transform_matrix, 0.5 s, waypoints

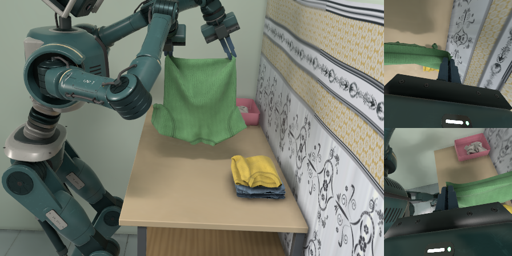R 359 -59 391, 7 74 -66, 100 -6 4, 4. L 561 -67 393, 48 13 -87, 88 -8 47, 4. Base. Camera 340 -1358 646, 8 93 -37, 100 -6 6
right matrix: 0.011 0.997 0.074 0.359 0.666 -0.063 0.743 -0.059 0.746 0.041 -0.665 0.391; gripper: 0.004
left matrix: 0.009 0.878 0.479 0.561 0.988 -0.083 0.132 -0.067 0.155 0.472 -0.868 0.393; gripper: 0.004
base: 0.000 0.000 0.000

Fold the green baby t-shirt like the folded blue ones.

right matrix: 0.011 0.997 0.074 0.360 0.666 -0.063 0.743 -0.059 0.746 0.041 -0.665 0.390; gripper: 0.006
left matrix: 0.009 0.877 0.480 0.561 0.988 -0.083 0.132 -0.067 0.155 0.473 -0.867 0.393; gripper: 0.006
